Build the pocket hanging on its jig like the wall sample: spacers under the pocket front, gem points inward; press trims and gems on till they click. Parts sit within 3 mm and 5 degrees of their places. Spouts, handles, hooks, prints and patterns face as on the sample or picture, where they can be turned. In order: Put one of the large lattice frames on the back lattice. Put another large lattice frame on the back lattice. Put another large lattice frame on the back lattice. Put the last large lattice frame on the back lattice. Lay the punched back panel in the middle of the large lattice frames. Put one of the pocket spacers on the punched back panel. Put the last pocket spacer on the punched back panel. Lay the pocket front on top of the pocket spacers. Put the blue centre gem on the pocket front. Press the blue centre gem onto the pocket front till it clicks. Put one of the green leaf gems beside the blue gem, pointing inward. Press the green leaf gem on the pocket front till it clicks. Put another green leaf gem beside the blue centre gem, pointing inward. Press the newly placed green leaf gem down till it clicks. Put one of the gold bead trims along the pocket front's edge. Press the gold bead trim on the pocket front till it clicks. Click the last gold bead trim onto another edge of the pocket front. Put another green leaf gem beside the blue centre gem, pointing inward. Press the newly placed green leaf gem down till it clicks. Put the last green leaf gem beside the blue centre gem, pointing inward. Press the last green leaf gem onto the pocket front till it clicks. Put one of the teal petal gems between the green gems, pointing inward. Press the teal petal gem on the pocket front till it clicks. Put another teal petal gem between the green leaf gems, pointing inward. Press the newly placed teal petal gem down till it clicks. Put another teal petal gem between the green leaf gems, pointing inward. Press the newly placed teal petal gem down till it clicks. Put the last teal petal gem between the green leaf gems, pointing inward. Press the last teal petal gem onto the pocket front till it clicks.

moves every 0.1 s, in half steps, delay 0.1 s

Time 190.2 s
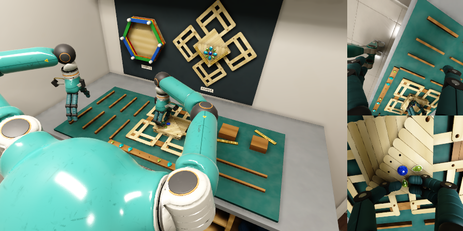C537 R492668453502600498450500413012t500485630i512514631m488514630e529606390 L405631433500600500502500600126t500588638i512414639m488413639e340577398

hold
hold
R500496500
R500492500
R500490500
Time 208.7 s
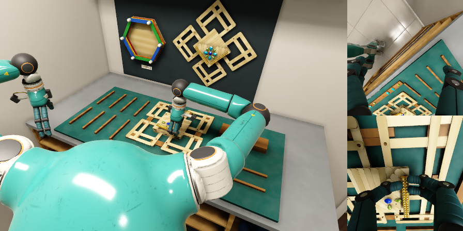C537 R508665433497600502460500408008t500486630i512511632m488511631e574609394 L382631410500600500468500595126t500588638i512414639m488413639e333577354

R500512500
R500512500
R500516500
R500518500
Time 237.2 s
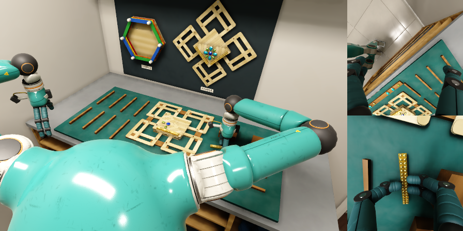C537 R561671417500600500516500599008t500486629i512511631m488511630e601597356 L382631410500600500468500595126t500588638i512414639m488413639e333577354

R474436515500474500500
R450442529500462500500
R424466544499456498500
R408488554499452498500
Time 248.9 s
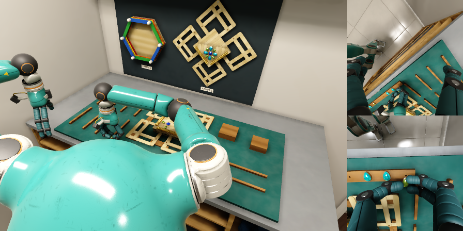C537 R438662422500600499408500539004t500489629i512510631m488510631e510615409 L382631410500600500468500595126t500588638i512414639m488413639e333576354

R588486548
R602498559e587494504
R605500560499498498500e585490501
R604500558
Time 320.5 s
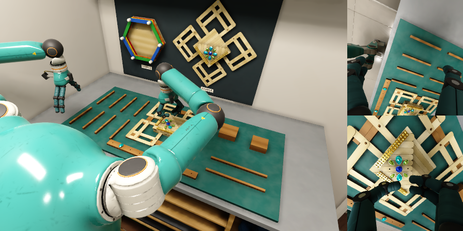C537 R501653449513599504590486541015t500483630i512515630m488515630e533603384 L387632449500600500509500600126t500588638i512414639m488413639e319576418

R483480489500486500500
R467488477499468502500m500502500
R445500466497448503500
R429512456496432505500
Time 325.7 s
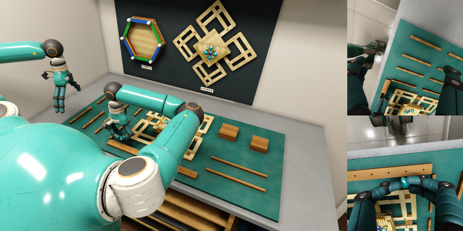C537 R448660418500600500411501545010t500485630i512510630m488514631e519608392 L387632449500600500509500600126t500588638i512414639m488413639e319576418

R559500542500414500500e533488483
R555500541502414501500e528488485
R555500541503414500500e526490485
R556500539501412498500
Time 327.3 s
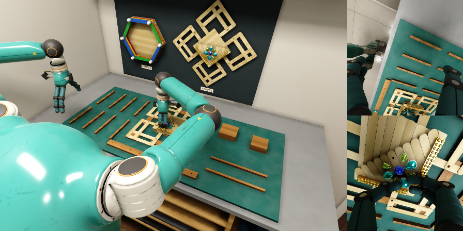C537 R492665448500600499499499400010t500485630i512510630m488514631e531606385 L387632449500600500509500600126t500588638i512414639m488413639e319576418

hold
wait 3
R500500500500498500500
R500500503500496497500
R500500503500496497500
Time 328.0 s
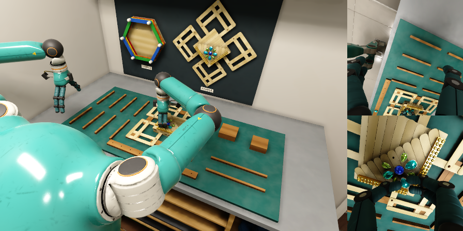C537 R492665448500600499500499400010t500485630i512510630m488514631e531606385 L387632449500600500509500600126t500588638i512414639m488413639e319576418

hold
R500502500
R500504500
R500504500
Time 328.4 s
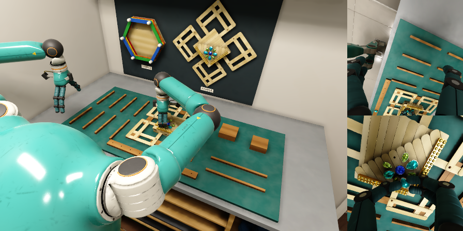C537 R492665449501600499501499400010t500485630i512510630m488514631e531606385 L387632449500600500509500600126t500588638i512414639m488413639e319576418

R500504500
hold
R500504500
R500504500
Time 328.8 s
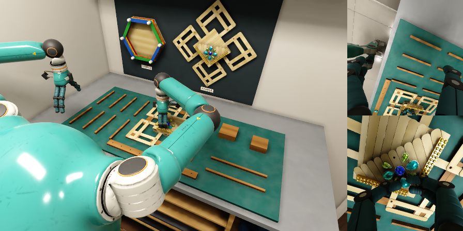C537 R492666449501600499501499400010t500485630i512510630m488514631e531606385 L387632449500600500509500600126t500588638i512414639m488413639e319576418

R500504500
R500504500
hold
hold
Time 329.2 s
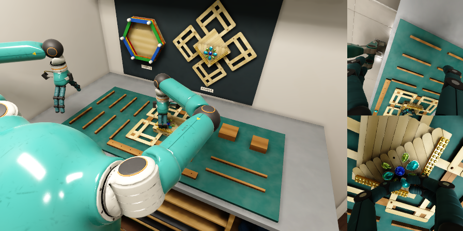C537 R492667449501600499501499400010t500485630i512510630m488514631e531606385 L387632449500600500509500600126t500588638i512414639m488413639e319576418

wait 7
R500498500t500501500
Rm500499500
Rt500499500i500501500m500501500
Rt500498500i500503500m500503500
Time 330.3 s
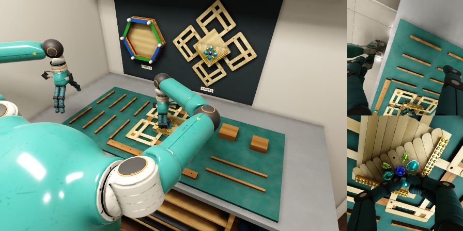C537 R492667449501600499501499400010t500485631i512510630m488514631e531606385 L387632449500600500509500600126t500588638i512414639m488413639e319576418

Rt500497500
Rt500498499i500504500m500501500
hold
hold
Rt500501500
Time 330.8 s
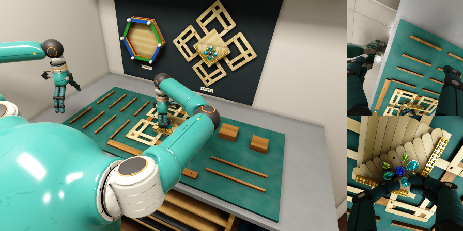C537 R492667449501600499501499400016t500482630i512514630m488516631e531606385 L387632449500600500509500600126t500588638i512414639m488413639e319576418

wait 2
R500498500
R500496500
R501494498
R501494496497500500500
R500496494493500499500
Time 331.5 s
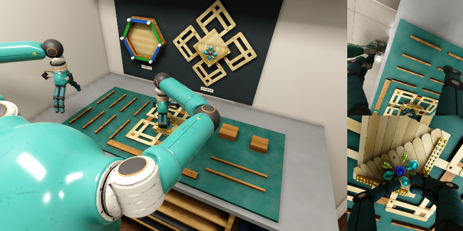C537 R492666449501600499501499400015t500483630i512515630m488516631e531606385 L387632449500600500509500600126t500588638i512414639m488413639e319576418

R499496492490500499500
R501498490490500499500
R501500490492500501500
R498500490492500501500
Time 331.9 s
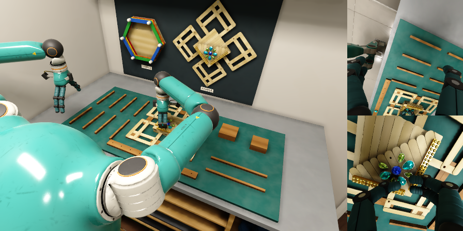C537 R492665447502600493501493400015t500483630i512515630m488516631e529606386 L387632449500600500509500600126t500588638i512414639m488413639e319576418

R498502490490500499500
R499504492490500499500
R501508496
R501510498
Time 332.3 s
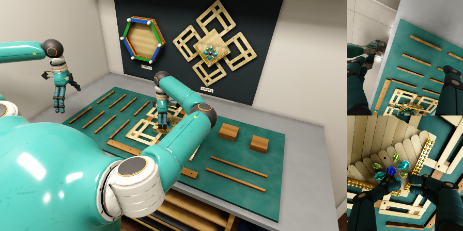C537 R492665445501599486501486401015t500483630i512515630m488516631e528606387 L387632449500600500509500600126t500588638i512414639m488413639e319576418

R501514498
R501518498
R500522497
R501524496t500498503
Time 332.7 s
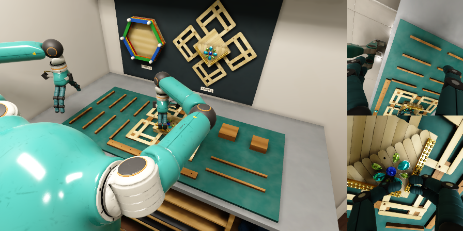C537 R492666445501599487501487401013t500485627i512515630m488516631e528606387 L387632449500600500509500600126t500588638i512414639m488413639e319576418

R501526496t500497504
R501530493t500496505
R501534493t500495507
R501538493
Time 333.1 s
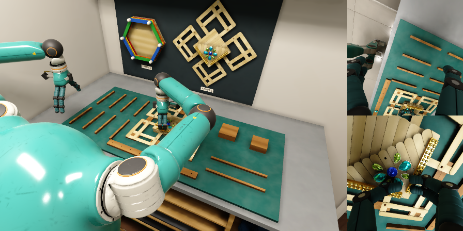C537 R492667445501599488501488401012t500486625i512515630m488516630e528607387 L387632448500600500509500600126t500588638i512414639m488413639e319576418

R502502501500500500500t500494508
Rt500493509
Rt500493508
R500508500t500493507
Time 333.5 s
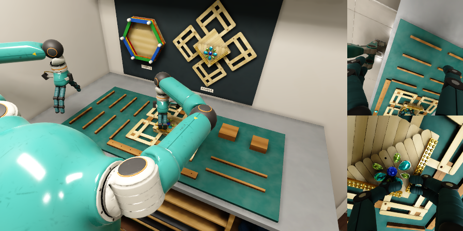C537 R492666445501599489501489401013t500485628i512515630m488516631e528607387 L387632449500600500509500600126t500588638i512414639m488413639e320576418

Rt500492507
hold
R500510500
R500502500t500491506
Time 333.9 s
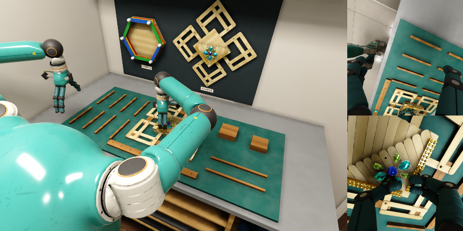C537 R492666445501599489501489401013t500485630i512515630m488516631e528607387 L387632448500600500509500600126t500588638i512414639m488413639e319576418

R500490500497504500500t500489505i500503501m500502500
R502476494500518500500t500489504
R504466483500536500500t500493501
R509474458503556500500t500503496i500501500
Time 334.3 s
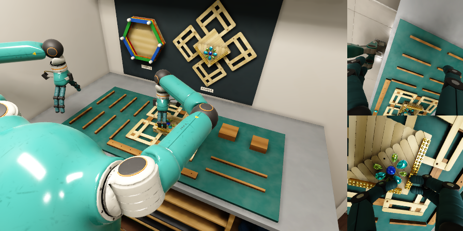C537 R492662444500599488491488401025t500475635i512517631m488517631e529605386 L387632449500600500509500600126t500588638i512414639m488413639e319576418

R510492438503570500500t500506495
R513500432503576500500t500507496e561502449
R512500437501580498500t500504498e552496450
R509502440501582498500t500502499
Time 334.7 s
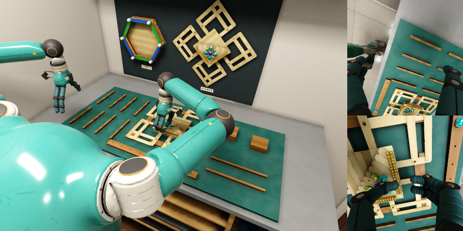C537 R494660432496600493443492418020t500480630i512517631m488518631e540605378 L387632449500600500509500600126t500588638i512414639m488413639e319576418

R509502442501580498500 L500502500
R509502442500580497500
R511500444500582497500
R509500442500582497500
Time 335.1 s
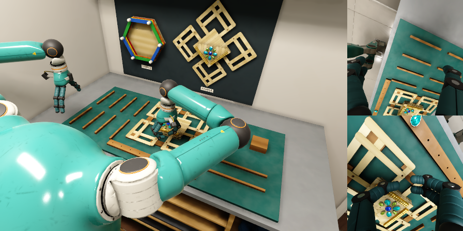C537 R496660419496600497406495465019t500481630i512517631m488518631e549605367 L387632449500600500509500600126t500588638i512414639m488413639e319576418

R510500441498580496500
R509500440498580496500e524486462
R510500438498580496500
R511502431495578496500
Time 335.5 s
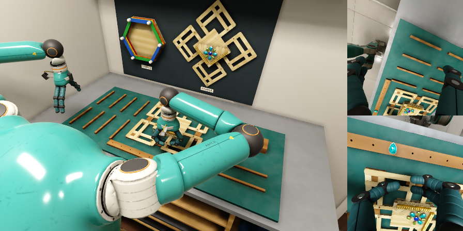C537 R499660406498600500403499525019t500482630i512517631m488518631e556604358 L387632449500600500509500600126t500588638i512414639m488413639e319576418

R513506432497570497500
R509518445497550497500
R507528464498530499500
R503528481497514500500
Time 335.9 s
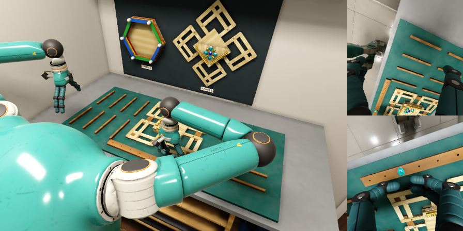C537 R501662393501600499423501564019t500481630i512517631m488518631e560602349 L387632449500600500509500600126t500588638i512414639m488413639e319576418

R502522494
R500512500
hold
hold
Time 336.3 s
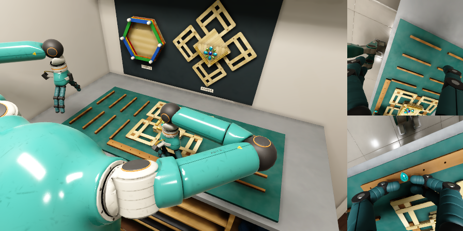C537 R501666392500600498426502567019t500481630i512517631m488518631e561605347 L387632449500600500509500600126t500588638i512414639m488413639e319576418

R500500500
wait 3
R500506497e503512503 Le500514503
R500512497503500500500
R500518494
R500518497
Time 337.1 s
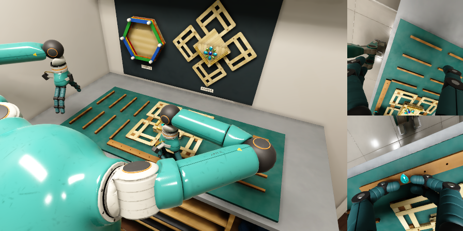C537 R501668391500600498426501567019t500482630i512517631m488518631e561607347 L387632449500600500509500600126t500588638i512414639m488413639e320578418

R498522496
R500514500
R500508500
hold
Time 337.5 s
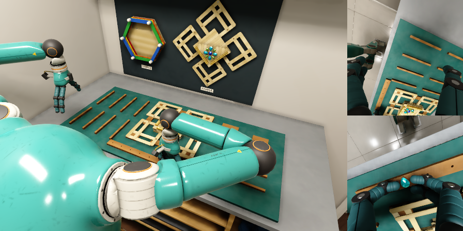C537 R501671391500600499426501567019t500482630i512517631m488518631e561608347 L387632449500600500509500600126t500588638i512414639m488413639e319578418

hold
Rt500504500i500496500m500495500
Ri500495500
Rt500504500i500495500m500495500
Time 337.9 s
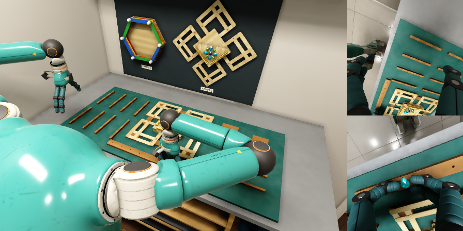C537 R501671391500600499426501567016t500483630i512516631m488516631e561609347 L387632449500600500509500600126t500588638i512414639m488413639e319578418

Rt500504500i500495500m500495500
Rt500499500i500495500m500499500
Ri500495500
Rt500501498i500499499m500498498
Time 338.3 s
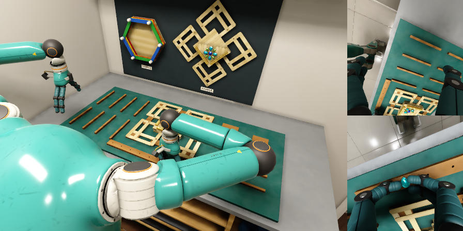C537 R501671391500600499426501567010t500485630i512511631m488513632e561609347 L387632449500600500509500600126t500588638i512414639m488413639e319578418

Ri500499498m500497498
Rt500503499
hold
Ri500499500
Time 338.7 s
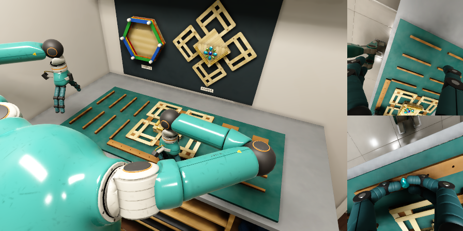C537 R501671391500600499426501567010t500484630i512511630m488513631e561609347 L387632449500600500509500600126t500588638i512414639m488413639e319578418

hold
hold
R500494500
R500488500
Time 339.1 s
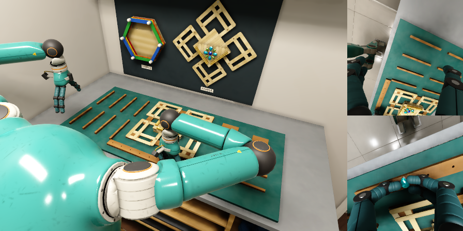C537 R501671391500600499426501567010t500484630i512511631m488513631e561609347 L387632449500600500509500600126t500588638i512414639m488413639e319578418

R500482500
R500476500
R500462503500506500500
R501450511500512500500
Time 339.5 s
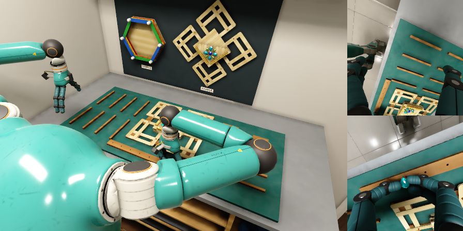C537 R501667391500600499426501567010t500484630i512511631m488513631e561607347 L387632449500600500509500600126t500588638i512414639m488413639e319578418

R501458545500520500500
R503478581500528500500
R504492600500534500500
R506498607501536498500
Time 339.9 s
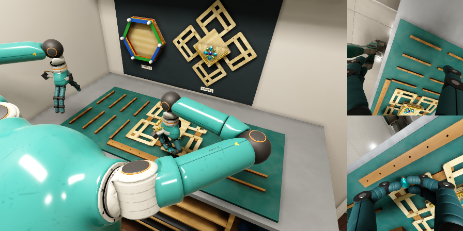C537 R502659403500600499439501579010t500484630i512511631m488513631e559604353 L387632449500600500509500600126t500588638i512414639m488413639e319578418

R505498609501538498500e460502566
R505498609501538498500e456498565
R505498609501536498500e452500564
R505500609503536500500e447500563
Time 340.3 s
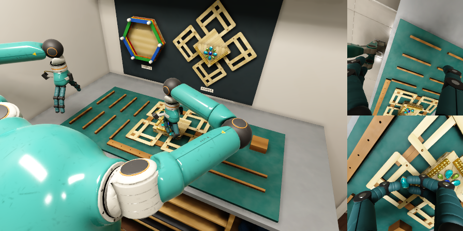C537 R503659424501600498460502592010t500484630i512511631m488513631e550605367 L387632449500600500509500600126t500588638i512414639m488413639e319578418

R505500606503532500500
R504502598501526498500
R504512576501516498500
R505522554503510500500
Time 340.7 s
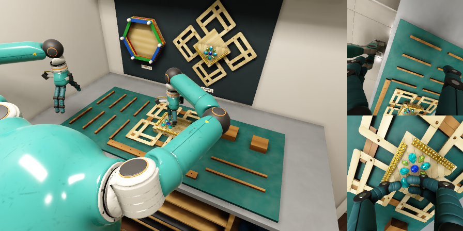C537 R503660448501600498485503599010t500484630i512511631m488513631e537605381 L387632449500600500509500600126t500588638i512414639m488413639e319578418

R504526529
R501522511
R500512503
R500504500501500498500
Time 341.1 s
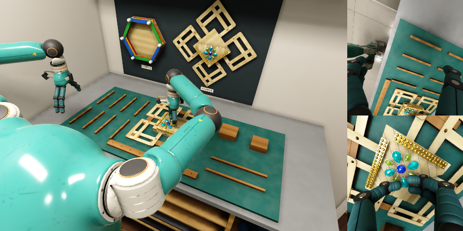C537 R504664454501600499488502599010t500484630i512511631m488513631e532607385 L387632449500600500509500600126t500588638i512414639m488413639e319578418

hold
hold
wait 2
Rt500503498
hold
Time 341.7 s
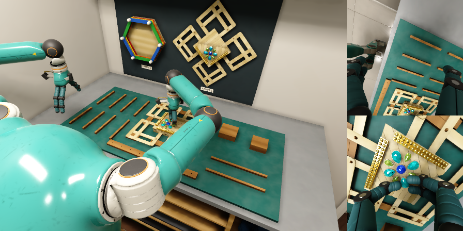C537 R504665454502600499488501599010t500484630i512511631m488513631e532607385 L387632449500600500509500600126t500588638i512414639m488413639e319578418

hold
R500502500
R501504498500500503500
R501506498
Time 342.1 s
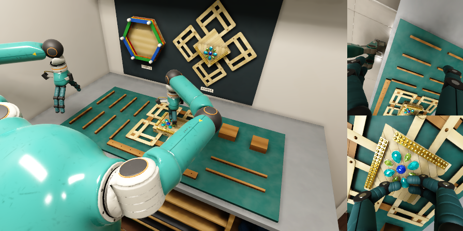C537 R504665454502600499488501599010t500485630i512511631m488513631e532607385 L387632449500600500509500600126t500588638i512414639m488413639e319578418

R502504501499500502500
R500504500
hold
R500504500
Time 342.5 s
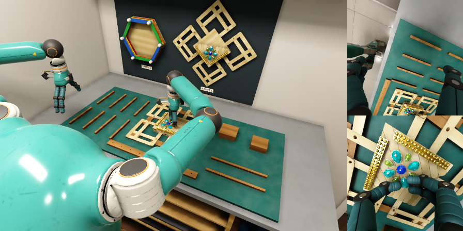C537 R504666453500600498488502599010t500485630i512511631m488513631e532608385 L387632449500600500509500600126t500588638i512414639m488413639e319578418

hold
R500504500
R500504500
R500504500
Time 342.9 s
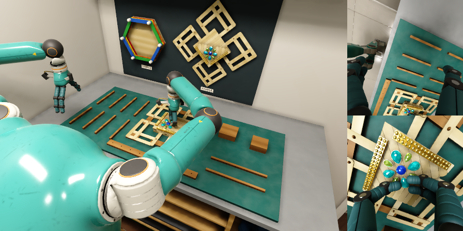C537 R504666454500600499488502599010t500485630i512511631m488513631e532608385 L387632449500600500509500600126t500588638i512414639m488413639e319578418

hold
R500502500
hold
hold
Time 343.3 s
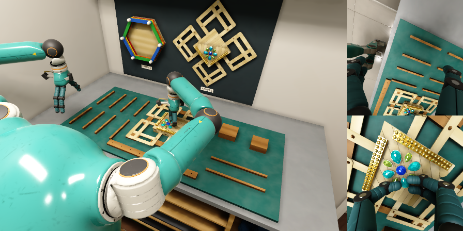C537 R504667454500600499488502599010t500485630i512511631m488513631e532609385 L387632449500600500509500600126t500588638i512414639m488413639e319578418

R500500500
R500498500m500497499
Rt500501500i500499500m500499500
Rt500499500i500501500m500501500
Rt500497500i500502500m500502500
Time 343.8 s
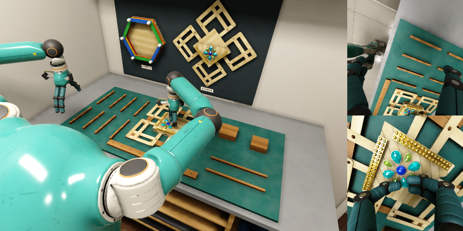C537 R504667453500600498488502599010t500485630i512511631m488513631e532609385 L387632449500600500509500600126t500588638i512414639m488413639e319578418

Ri500503500m500503500
Rt500499500i500504500m500502500
Rt500501500
hold
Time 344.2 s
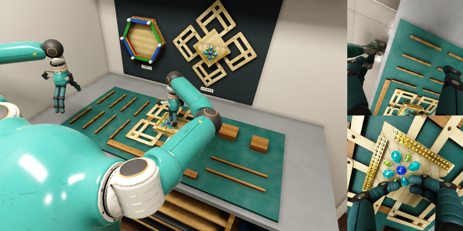C537 R504667454500600499488502599015t500482630i512514631m488516631e532609385 L387632449500600500509500600126t500588638i512414639m488413639e319578418

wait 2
R500498500
R500496500
R499494502502500501500
R500494503504500501500
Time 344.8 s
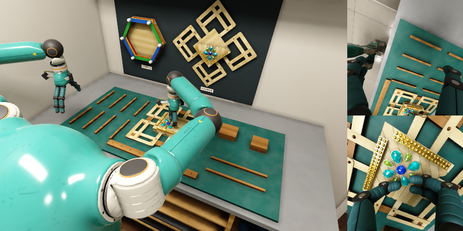C537 R504666454500600499488501599015t500483630i512515631m488516631e532608385 L387632449500600500509500600126t500588638i512414639m488413639e319578418

R500496506507500501500
R499498507508500499500
R499498510510500501500
R498498512512500502500
